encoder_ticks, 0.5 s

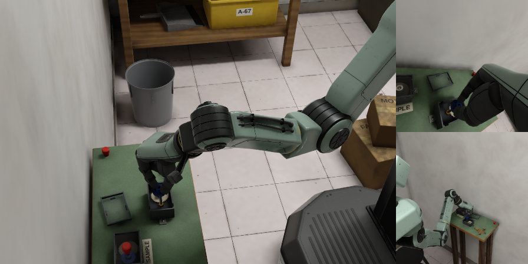R joints -20 37 86 -35 -104 54, 722 124 85, 0 0 -100, 66 -75 0, 0, tips 19 42 148, 22 71 150, 8 53 81, -13 50 72. Torso joints 549. Base. Camera 784 837 932, -15 -70 -69, -98 21 0
1816,2468,3024,1645,859,2663,0,19,42,148,22,71,150,8,53,81,-13,50,72,549,0,0,2048

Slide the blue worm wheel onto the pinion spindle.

1815,2453,3010,1648,883,2681,0,20,47,147,22,66,148,8,52,82,-13,50,72,549,0,0,2048
